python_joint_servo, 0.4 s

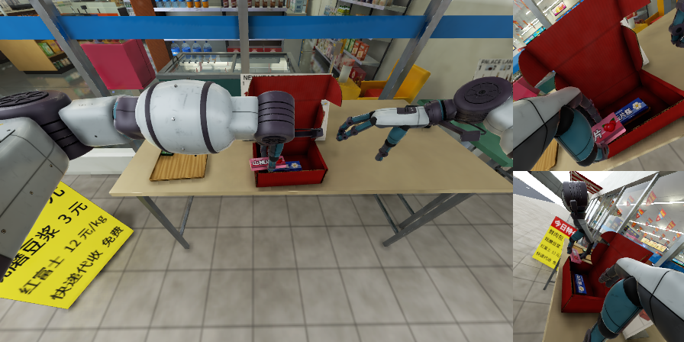R joints 93 78 -64 105 126 -52 -54, 670 -346 980, 12 28 -95, 40 87 30, 119, tips 21 -14 152, 30 129 154, 5 130 155. L joints 115 28 -89 121 49 -96 95, 646 -45 937, -1 1 -100, -100 -9 1, 44, tips 21 -27 153, 30 -91 155, 6 -90 154. Torso joints 396. Base. Head 0 48. Camera 228 0 1345, 67 0 -74, 0 -100 0
right.servo_j([1.625, 1.366, -1.114, 1.833, 2.208, -0.909, -0.950])
right.gripper.move(0.119)
right.move_thumb(0.021, -0.014, 0.152)
right.move_index(0.030, 0.129, 0.154)
right.move_middle(0.005, 0.130, 0.155)
left.servo_j([1.999, 0.495, -1.550, 2.112, 0.853, -1.673, 1.656])
left.gripper.move(0.044)
left.move_thumb(0.021, -0.027, 0.153)
left.move_index(0.030, -0.091, 0.155)
left.move_middle(0.006, -0.090, 0.154)
torso.move(0.396)
base.move(0.000, 0.000, 0.000)
head.move(0.000, 0.837)

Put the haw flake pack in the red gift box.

right.servo_j([1.625, 1.367, -1.113, 1.835, 2.209, -0.907, -0.950])
right.move_index(0.030, 0.130, 0.154)
left.servo_j([2.008, 0.320, -1.553, 1.865, 0.849, -1.624, 1.600])
left.gripper.move(0.029)
left.move_thumb(0.022, -0.037, 0.151)
left.move_index(0.030, -0.083, 0.154)
left.move_middle(0.006, -0.088, 0.153)
